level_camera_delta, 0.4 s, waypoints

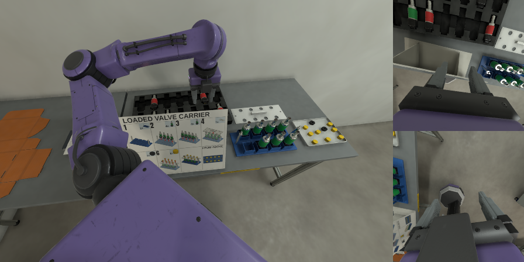R 582 335 -7, 0 100 0, 55 0 -84, 94. L 23 367 397, -2 99 12, 99 0 15, 51. Base. Head 38 56. Camera 667, 0 83 56, 100 0 0

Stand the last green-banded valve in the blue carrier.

R500500500500500500500 L352567562451498492500 B500500500 E499500
